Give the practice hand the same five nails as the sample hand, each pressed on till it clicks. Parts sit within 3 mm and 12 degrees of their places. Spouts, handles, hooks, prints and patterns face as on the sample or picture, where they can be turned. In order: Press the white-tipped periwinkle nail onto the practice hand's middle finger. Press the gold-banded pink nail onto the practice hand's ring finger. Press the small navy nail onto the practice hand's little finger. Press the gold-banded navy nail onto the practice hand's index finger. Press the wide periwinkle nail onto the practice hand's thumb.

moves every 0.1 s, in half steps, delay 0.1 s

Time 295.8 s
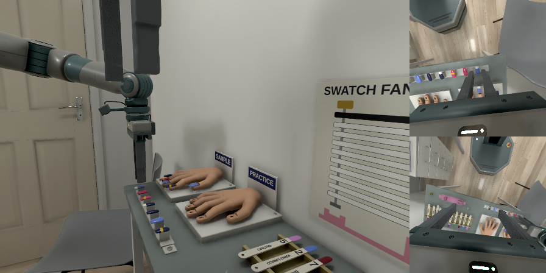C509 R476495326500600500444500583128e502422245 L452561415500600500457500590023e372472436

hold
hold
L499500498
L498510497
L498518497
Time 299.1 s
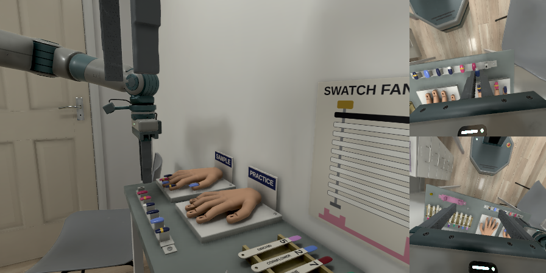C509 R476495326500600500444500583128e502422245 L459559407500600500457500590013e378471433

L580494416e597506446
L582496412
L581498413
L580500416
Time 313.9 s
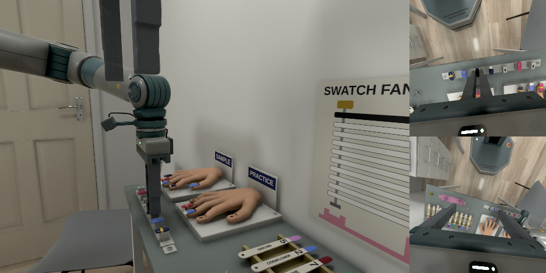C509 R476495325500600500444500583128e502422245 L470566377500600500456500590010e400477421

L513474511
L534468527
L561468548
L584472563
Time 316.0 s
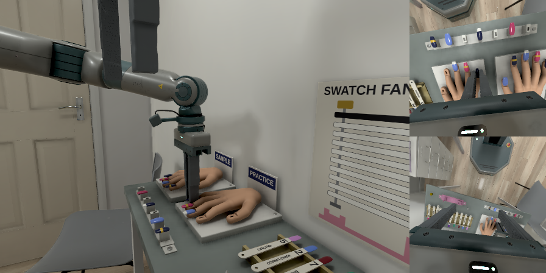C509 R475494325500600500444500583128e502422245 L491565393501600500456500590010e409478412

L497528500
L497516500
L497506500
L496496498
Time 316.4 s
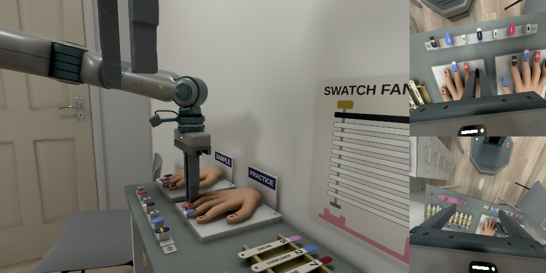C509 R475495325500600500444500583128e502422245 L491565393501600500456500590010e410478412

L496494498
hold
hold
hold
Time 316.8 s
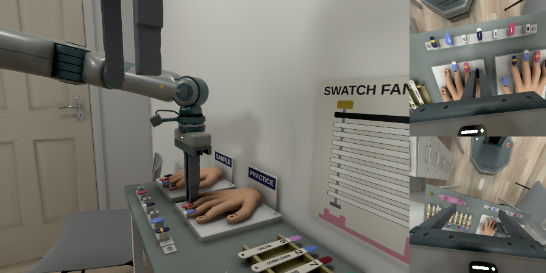C509 R476495326500600500444500583128e502422245 L491565393500600500456500590010e409478412

hold
L497496500
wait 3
L496496498500500500510
L496496498500500500506
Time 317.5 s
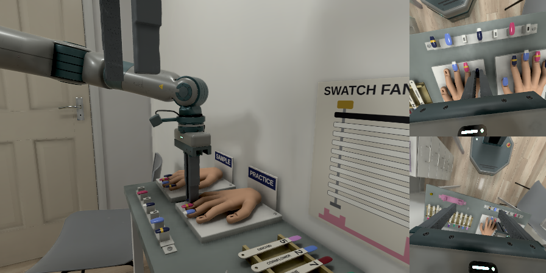C509 R476495325500600500444500583128e502422245 L491565393501600500456500590010e409478412

hold
hold
hold
L500492500
L499480498500500500506
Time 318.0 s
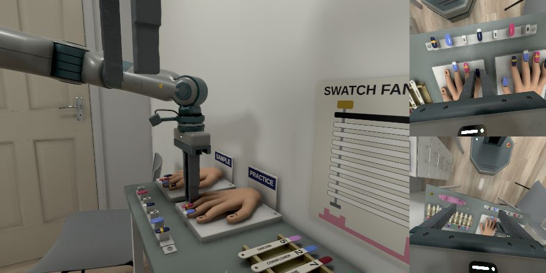C509 R476495325500600500444500583128e502422245 L490565393501600500456500590016e409478413

L493468480
L483464456
L472468422
L462476397
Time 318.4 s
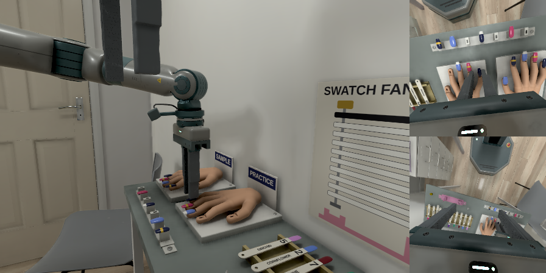C509 R476495326500600500444500583128e502422245 L490561391500600500456500590022e409475413

L456490379
L455502375
L460512388
L466518411
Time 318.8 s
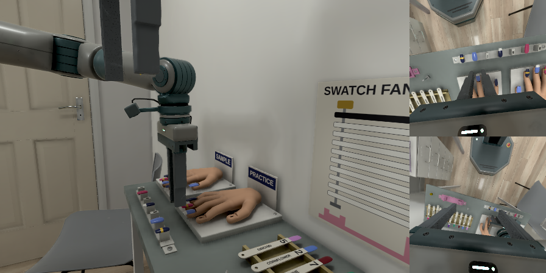C509 R476495325500600500444500583128e502422245 L483558371501600501456500590022e410474412

L478524445
L488526472
L494526492
L497522500
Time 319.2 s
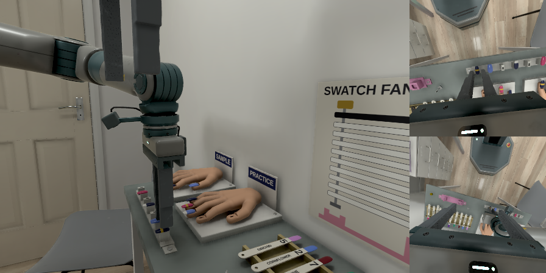C509 R476495325500600500444500583128e502422245 L479562359500600500456500590022e413477409

L498514501
hold
hold
hold
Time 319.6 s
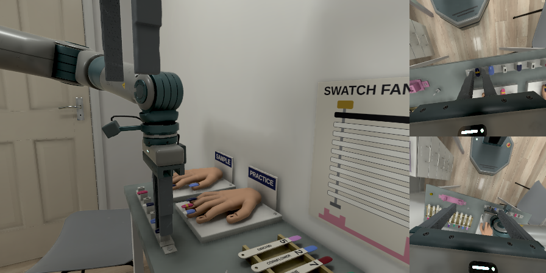C509 R476495325500600500444500583128e502422245 L479566359500600500456500590022e413479409

L499498498500500500493
hold
hold
L497498500500500500494
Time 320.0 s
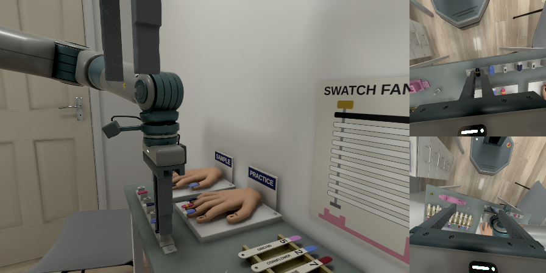C509 R476495325500600500444500583128e502422245 L479566358500600500456500590015e413479409

hold
L497498500500500500496
L497498500
L497498500500500500496
L497494500
L497486500
L510478507
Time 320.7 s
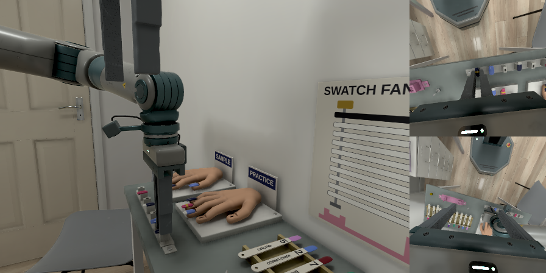C509 R476495325500600500444500583128e502422245 L479566359500600500456500590012e413479409

L541470527
L572470547
L592478560
L584494556
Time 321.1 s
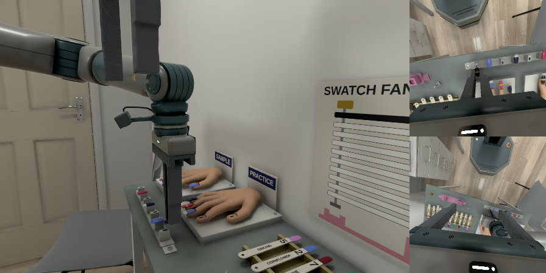C509 R476495325500600500444500583128e502422245 L485561362500600500456500590012e415476407

L554510535
L520518515
L502514503
hold
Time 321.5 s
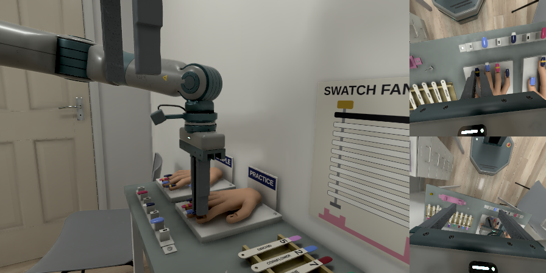C509 R476495325500600500444500583128e502422245 L496561369499600500456500590012e419477402

L497500500
hold
hold
L498502501
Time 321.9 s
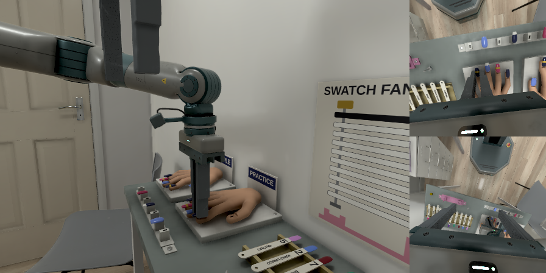C509 R476495325500600500444500583128e502422245 L496563370500600500456500590012e419478402

L498508501
L498514501
L497518500
L497522500
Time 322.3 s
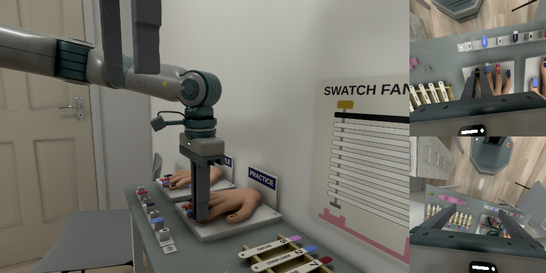C509 R476495325500600500444500583128e502422245 L497565370500600500456500590012e419479401

L497528500
L497534500
L497538500
L497528500
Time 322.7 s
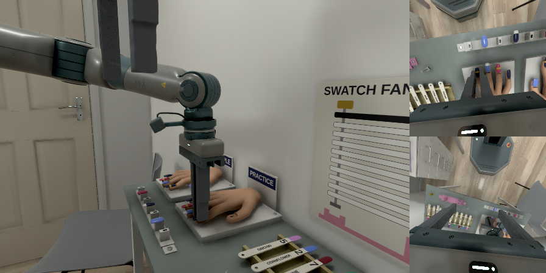C509 R475494325500600500444500583128e502422245 L497565370501600500456500590012e419479401

L497516500
L497504500
L497494500
L497492500
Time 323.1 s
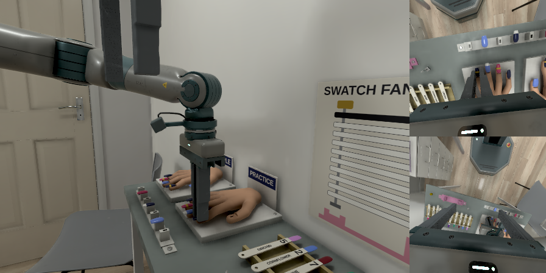C509 R476495325500600500444500583128e502422245 L497565370500600500456500590012e419479401

hold
hold
L497492500499502498510
L497492500500502500506
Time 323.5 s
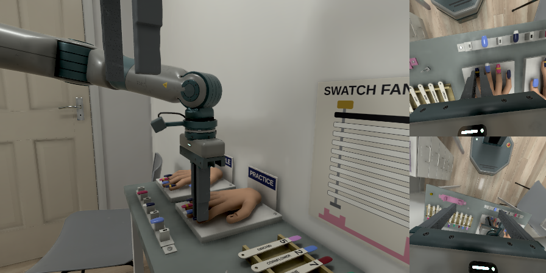C509 R476495325500600500444500583128e502422245 L497565370500600500456500590013e419479401

hold
hold
L497494500
L497486500
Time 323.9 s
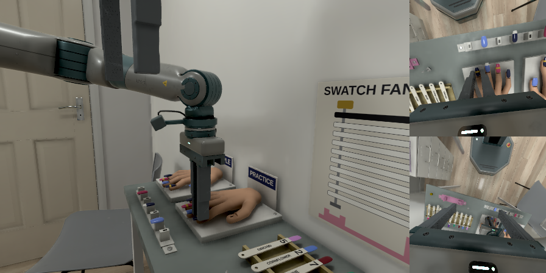C509 R476495325500600500444500583128e502422245 L497564370500600500457500590018e419479401

L475476496499500498508
L434470493
L395478491
L375494490
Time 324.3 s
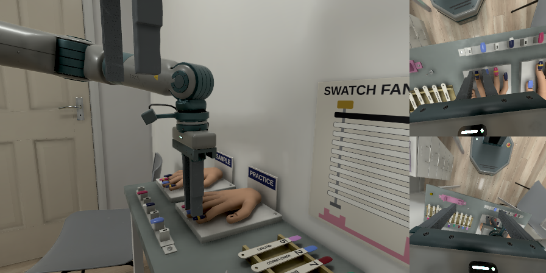C509 R476495325500600500444500583128e502422245 L493561369500600500457500590026e416477405

L394512492
L435524495
L473528497
L492526499
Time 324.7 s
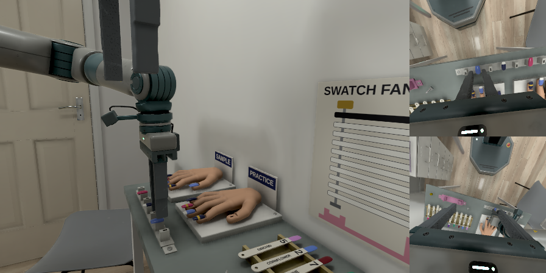C509 R475495326500600500444500583128e502422245 L475562368501600500457501590026e406476416

L497518500
hold
hold
hold
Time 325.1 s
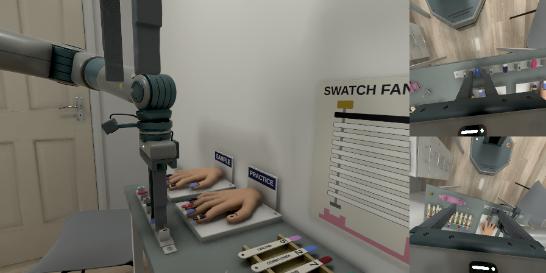C509 R476495325500600500444500583128e502422245 L474566368500600500457500590026e406479415

hold
hold
L499498498500500500493
hold
L497498500500500500493
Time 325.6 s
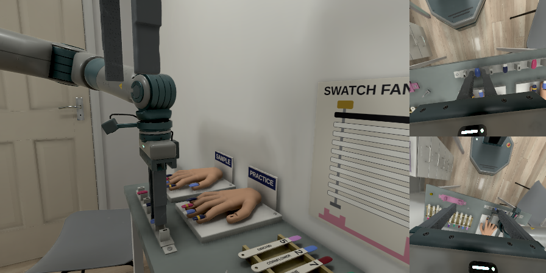C509 R476495325500600500444500583128e502422245 L474566368500600500457500590019e406479415

hold
L497498500500500500494
hold
L499494498500500500494
L499486498
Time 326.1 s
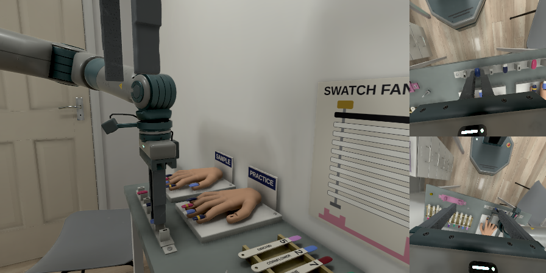C509 R476495325500600500444500583128e502422245 L474565368500600500457500590015e406479415

L507476500
L526468502
L551466503
L577470505
